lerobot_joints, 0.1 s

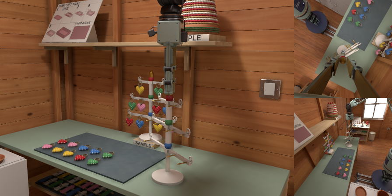R joints 16 30 87 0 64 53, 802 -216 374, 0 0 -100, 93 36 0, 34. Torso joints 157. Base. Camera -80 -737 510, 80 57 -17, 58 -81 1
{"j1.pos": 15.6, "j2.pos": 29.5, "j3.pos": 86.7, "j4.pos": 0.1, "j5.pos": 63.6, "j6.pos": 53.3, "grip.pos": 19, "t1.pos": 157.5, "forward.pos": 0.0, "left.pos": 0.0, "turn_left.pos": 0.0}

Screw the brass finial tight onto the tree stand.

{"j1.pos": 15.6, "j2.pos": 29.6, "j3.pos": 86.7, "j4.pos": 0.1, "j5.pos": 63.6, "j6.pos": 32.2, "grip.pos": 19, "t1.pos": 157.5, "forward.pos": 0.0, "left.pos": 0.0, "turn_left.pos": 0.0}
